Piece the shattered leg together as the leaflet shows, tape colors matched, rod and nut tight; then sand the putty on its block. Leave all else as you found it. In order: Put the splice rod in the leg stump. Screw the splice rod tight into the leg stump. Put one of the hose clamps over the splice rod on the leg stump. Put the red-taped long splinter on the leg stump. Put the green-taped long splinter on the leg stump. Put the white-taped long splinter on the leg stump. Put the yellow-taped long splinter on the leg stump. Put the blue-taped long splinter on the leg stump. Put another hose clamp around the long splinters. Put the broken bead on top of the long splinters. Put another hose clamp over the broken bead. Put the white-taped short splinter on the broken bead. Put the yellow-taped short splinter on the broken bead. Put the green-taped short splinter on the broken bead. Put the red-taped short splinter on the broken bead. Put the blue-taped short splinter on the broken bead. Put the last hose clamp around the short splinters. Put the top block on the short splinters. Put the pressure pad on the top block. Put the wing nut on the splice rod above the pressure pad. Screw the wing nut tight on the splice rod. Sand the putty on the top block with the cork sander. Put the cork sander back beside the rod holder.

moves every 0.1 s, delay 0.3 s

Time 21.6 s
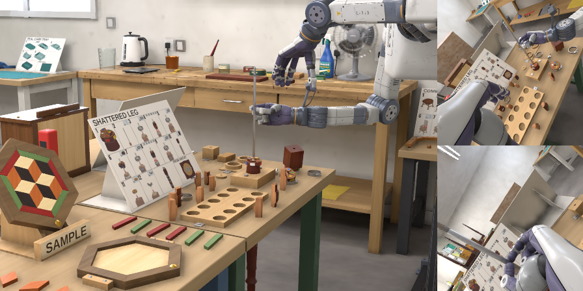C513 R528587753415492448447505585000t518536606i519553608m507545563r490543556l478542551e649594802 L554553660500600500551500414096t515512623i521394624m504394625r488393622l472396602e630501590

R500505500
R500505500
R500505500
R500505500
R501505500
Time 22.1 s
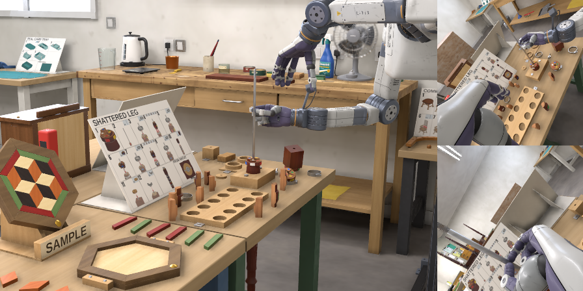C513 R528588753415492448447504585000t518536606i519553608m507545563r490543556l478542551e648594802 L554553660500600500551500414096t515512623i521394624m504394625r487393622l472396602e630501590

hold
hold
hold
R500506500
R500513500
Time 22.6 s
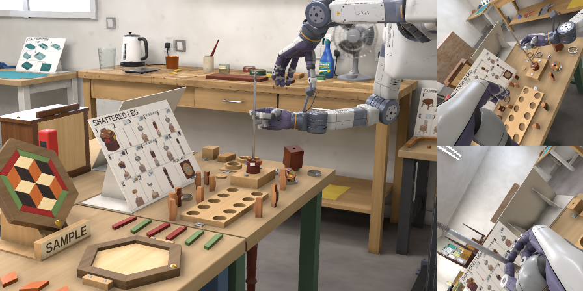C513 R528591753415492448447504585000t518536606i519553608m507545563r490543556l478542551e649594802 L554553660500600500551500414096t515512623i521394624m504394625r487393622l472396602e630501590

R500516500
R500514500
R500510500
R500507500
R500505500
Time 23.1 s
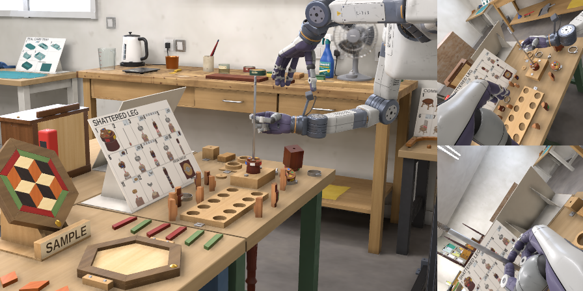C513 R528595753415492448447504585000t518536606i519553608m507545563r490543556l478542551e648594802 L554553660500600500551500414096t515512623i521394624m504394625r488393622l472396602e630501590

R500504500
hold
hold
Re497499503
R500501499e489496513
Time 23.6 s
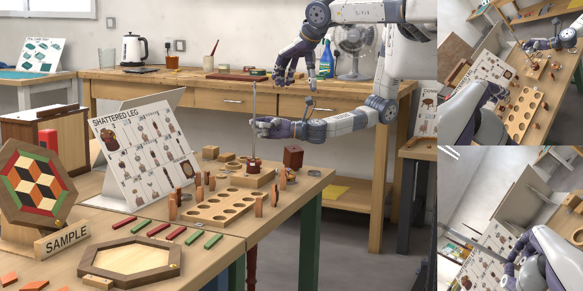C513 R528599753415492448447504585000t518536606i519553608m507545563r490543556l478542551e648594802 L554553660500600500551500414096t515512623i521394624m504394625r487393622l472396602e630501590

Re481493522
Re476490525
Re475489524
Re473487522
Re472486520
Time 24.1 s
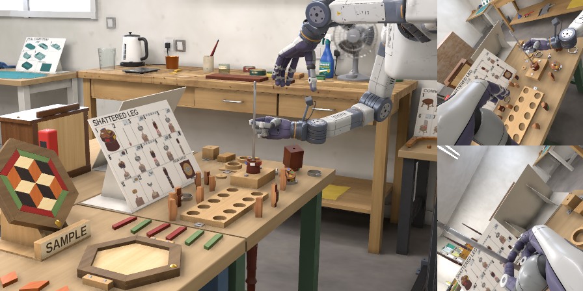C513 R528599753415492448448504585000t518536606i519553608m507545563r490543556l478542551e644592806 L554553660500600500551500414096t515512623i521394624m504394625r487393622l472396602e630501590

Re472485517
Re472484515
R500500500500502500500e478488508
R500501499500506500500e489497495
R501501499500512500500
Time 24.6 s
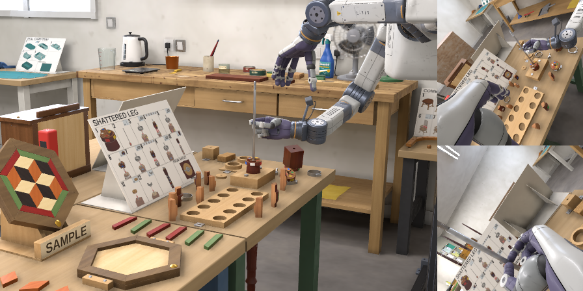C513 R528599753415492448448504585000t518536606i519553608m507545563r490543556l478542551e630585818 L554553660500600500551500414096t515512623i521394624m504394625r487393622l472396602e630501590

R501500499500518500500
R501500498500523500500t501504498i502493495 L500500500
R501500498499525500500e496512454
R500500498499525500500
R500500498500522501500
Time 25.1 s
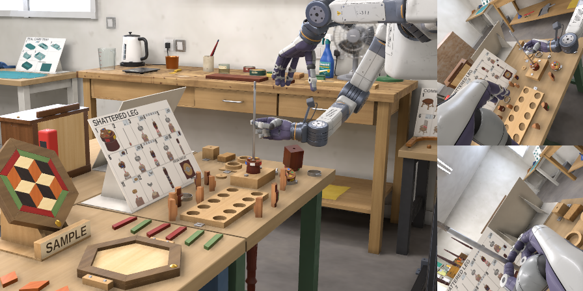C513 R528599754407492465465503594000t519536606i519553608m507545563r490543556l478542551e624585813 L554553660500600500551500414096t515512623i521394624m504394625r488393622l472396602e630501590

R501499498500519500500
R501499499500516500500
R500499499500512500500
R500499499500508500500
R500499499500505500500
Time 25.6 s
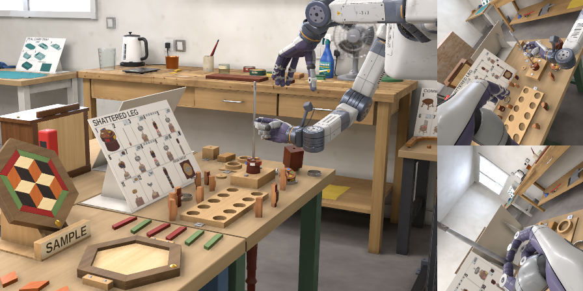C513 R528599755400492503503504600000t520536606i522553608m507545563r490543556l478542551e622589792 L554553660500600500551500414096t515512623i521394624m504394625r487393622l472396602e630501590

hold
hold
R500500500500500501500t500504499
Rt500501500i499498499
Rt500499500i500501500
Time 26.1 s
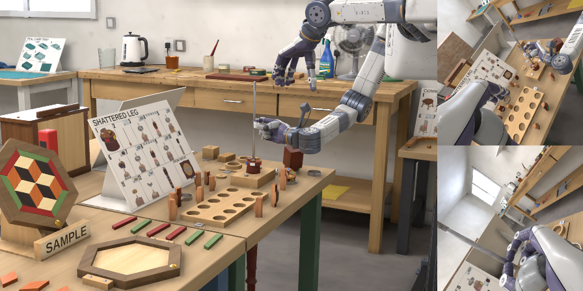C513 R528599755401492514514503599000t519536606i522553608m507545563r490543556l478542551e621588784 L554553660500600500551500414096t515512623i521394624m504394625r488393622l472396602e630501590

Rt500497500i501503500
Rt500495500i501505500
Rt499489499i499516500m500499505r500498503l500499501
R500500500t498491500i498514500m500499506r500498507l501498505
Rt498495501i497509500m500500506r500500505l500498504
Rt499499501m500500506r500500503l501498506
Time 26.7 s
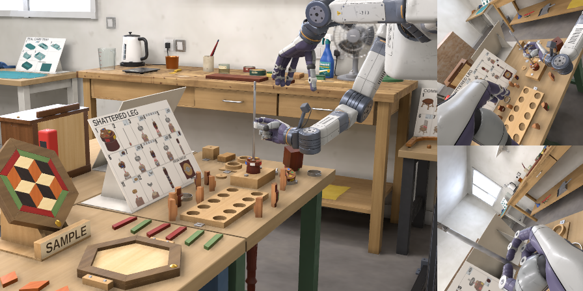C513 R528599755401491514514504599003t519533606i522556608m507545563r490543556l478542551e621588784 L554553660500600500551500414096t515512623i521394624m504394625r487393622l472396602e630501590

Ri497500500m500499505r500500502
Rl501500504
Rr500500502l500500502
Rr500500502
Rm500500501
